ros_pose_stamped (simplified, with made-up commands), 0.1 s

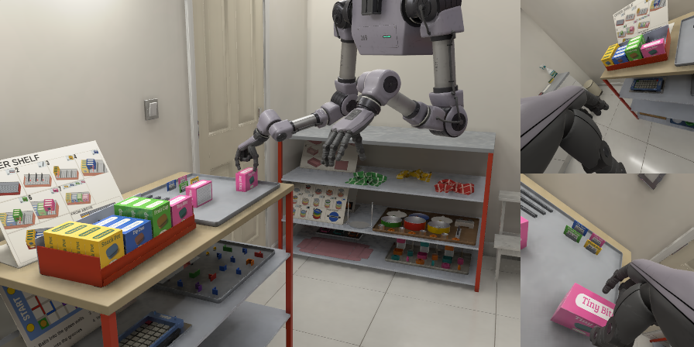R 370 -434 91, 0 0 -100, 54 -84 0, 36, tips 15 11 124, 24 81 126, 5 43 74, -11 40 66, -27 38 59. L 380 280 268, 0 0 -100, -100 0 0, 96, tips 15 12 123, 26 -105 124, 5 -106 125, -16 -106 122, -40 -102 103. Base. Camera 1111 1369 558, -39 -89 -25, -91 41 -1
right_pose: {position: {x: 0.3696, y: -0.4338, z: 0.0907}, orientation: {x: -0.959, y: -0.282, z: 0.002, w: 0.001}}
right_gripper: {position: 0.0359}
right_thumb: {thumb_x: 0.0147, thumb_y: 0.0115, thumb_z: 0.1242}
right_index: {index_x: 0.0236, index_y: 0.0814, index_z: 0.1257}
right_middle: {middle_x: 0.0050, middle_y: 0.0432, middle_z: 0.0738}
right_ring: {ring_x: -0.0113, ring_y: 0.0402, ring_z: 0.0657}
right_little: {little_x: -0.0271, little_y: 0.0377, little_z: 0.0590}
left_pose: {position: {x: 0.3800, y: 0.2798, z: 0.2684}, orientation: {x: -0.707, y: 0.707, z: 0.000, w: 0.000}}
left_gripper: {position: 0.0960}
left_thumb: {thumb_x: 0.0150, thumb_y: 0.0120, thumb_z: 0.1231}
left_index: {index_x: 0.0259, index_y: -0.1054, index_z: 0.1244}
left_middle: {middle_x: 0.0050, middle_y: -0.1062, middle_z: 0.1253}
left_ring: {ring_x: -0.0161, ring_y: -0.1063, ring_z: 0.1217}
left_little: {little_x: -0.0397, little_y: -0.1020, little_z: 0.1032}
base: {forward: 0.0000, left: 0.0000, turn_left: 0.000}

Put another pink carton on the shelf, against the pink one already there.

right_pose: {position: {x: 0.3688, y: -0.4332, z: 0.0777}, orientation: {x: -0.959, y: -0.282, z: 0.001, w: 0.000}}
right_gripper: {position: 0.0303}
right_thumb: {thumb_x: 0.0147, thumb_y: 0.0165, thumb_z: 0.1242}
right_index: {index_x: 0.0226, index_y: 0.0764, index_z: 0.1257}
right_middle: {middle_x: 0.0050, middle_y: 0.0440, middle_z: 0.0730}
right_ring: {ring_x: -0.0116, ring_y: 0.0402, ring_z: 0.0650}
right_little: {little_x: -0.0271, little_y: 0.0378, little_z: 0.0589}
left_pose: {position: {x: 0.3801, y: 0.2797, z: 0.2684}, orientation: {x: -0.707, y: 0.707, z: 0.000, w: 0.000}}
base: {forward: 0.0002, left: 0.0001, turn_left: 0.000}
